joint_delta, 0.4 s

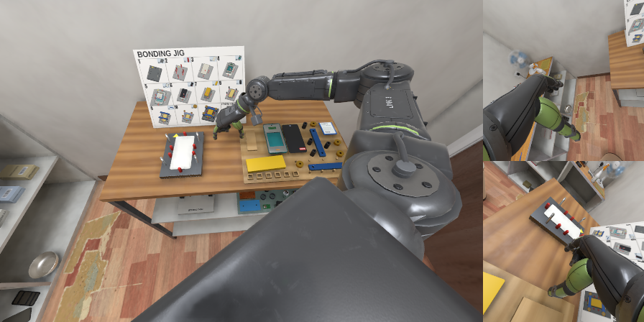R joints 75 67 -93 99 101 -41 -36, 475 -273 70, 4 -2 -100, 53 85 1, 59, tips 15 -4 124, 15 97 125, 6 43 74, -10 40 66, -22 39 59. L joints 126 70 -74 101 92 -105 31, 402 369 478, 0 0 -100, -100 0 0, 96, tips 15 12 123, 21 -106 124, 4 -106 125, -13 -107 122, -28 -104 102. Torso joints 425. Base. Head -37 56. Camera 79 -42 581, 45 -33 -83, -60 -80 0

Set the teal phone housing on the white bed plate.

R445615545470644449291501t500499500i500500500m500500500r500500500l500500500 L500500500500499500500500 B500500500
